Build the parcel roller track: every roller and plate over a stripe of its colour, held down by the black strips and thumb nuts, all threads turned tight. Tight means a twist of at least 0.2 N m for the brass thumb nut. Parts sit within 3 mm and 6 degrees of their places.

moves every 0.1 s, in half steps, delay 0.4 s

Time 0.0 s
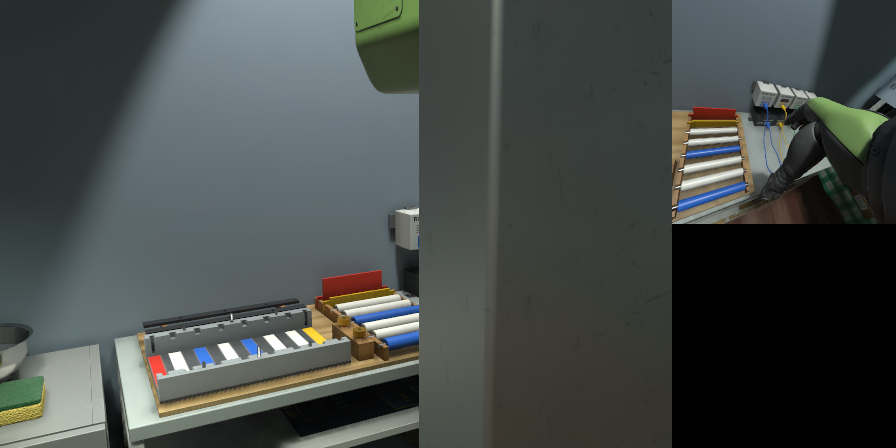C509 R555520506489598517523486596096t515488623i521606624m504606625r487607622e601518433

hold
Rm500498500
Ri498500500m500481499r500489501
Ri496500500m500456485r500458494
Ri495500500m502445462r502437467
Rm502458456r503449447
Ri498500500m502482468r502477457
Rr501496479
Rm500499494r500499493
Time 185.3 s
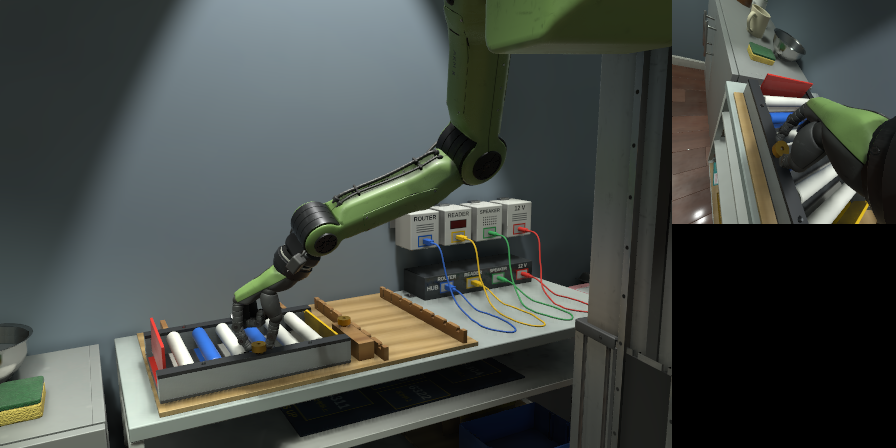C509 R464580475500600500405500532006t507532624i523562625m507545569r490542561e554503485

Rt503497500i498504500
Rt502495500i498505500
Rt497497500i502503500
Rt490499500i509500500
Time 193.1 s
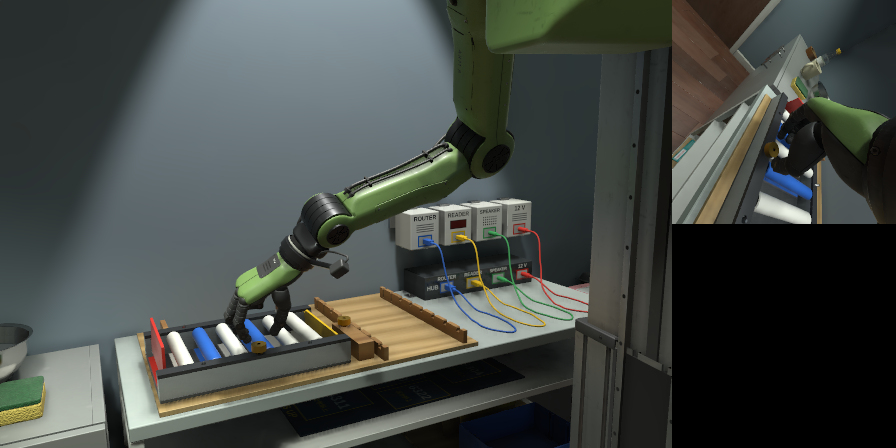C509 R465575474489593535405500469030t516524624i523569625m506571625r490541566e557501488

R500518500
R500520500
R500518500
R500514500
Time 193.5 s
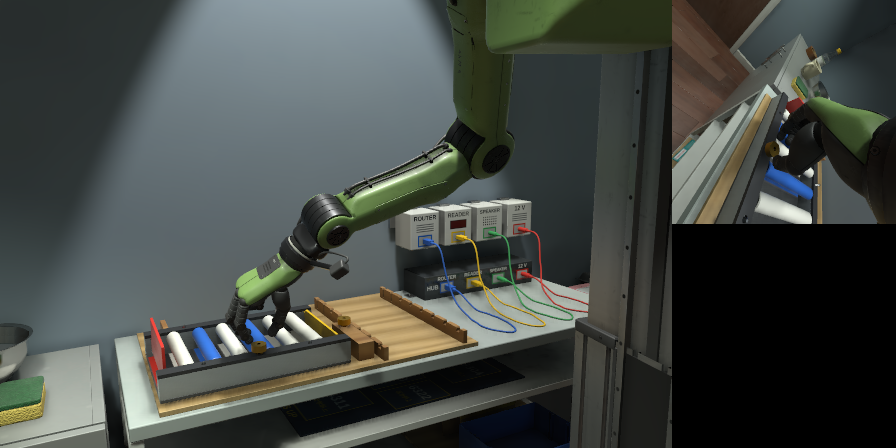C509 R465575474489593535405500469027t515526624i524568625m506568625r490540566e557501488

R500510500500500500500
hold
hold
Rt500504500i500498500m500496500
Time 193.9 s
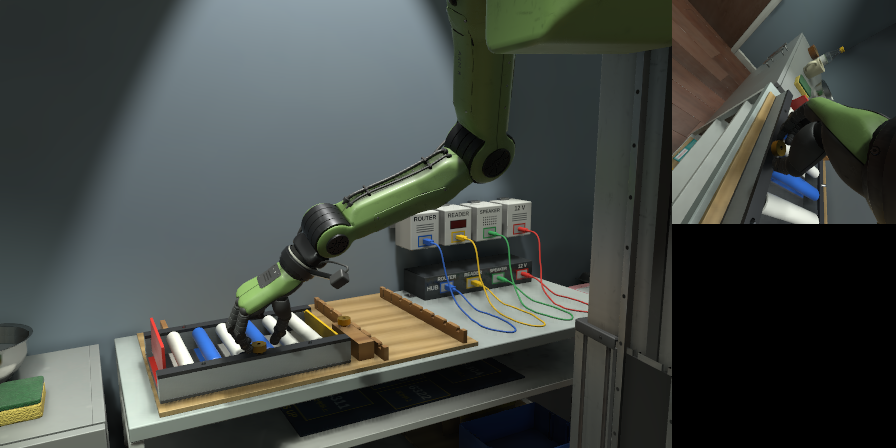C509 R465579474489593534405500468029t515524624i524569625m506568625r490541566e557503485

Rt500505500i500497500
Rm500496500
Rt500504500i500497500m500501500
Rt500504500i500497500m500501500
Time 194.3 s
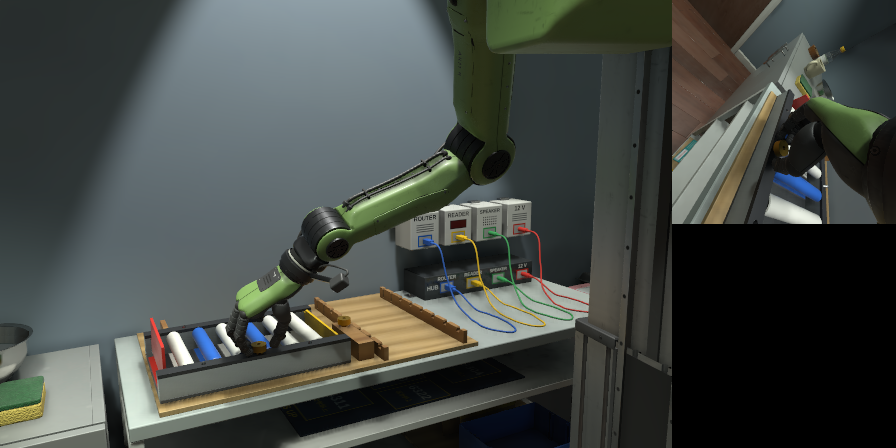C509 R465580474488593534405500468029t515525624i524568625m506568625r490541566e557503485

Rt500499500i500496500
hold
Rt501507498i500498499m500496499r500500499
Rt502521493i499492497m500490496r500500497
Rt504533487i498486495m499485494
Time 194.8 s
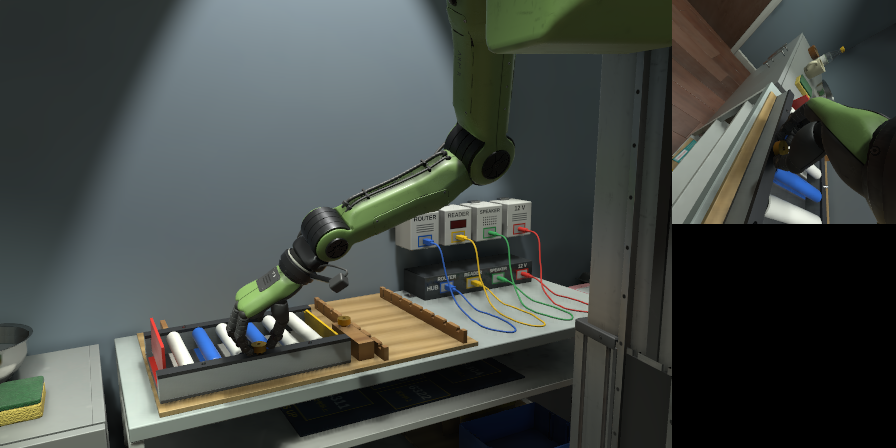C509 R464580474488593534405500468022t515529624i523566625m506567625r490541566e557503485

Rt504533485i498484494m499485493r500500497
Rt504532486r500500497
hold
Rr500500497
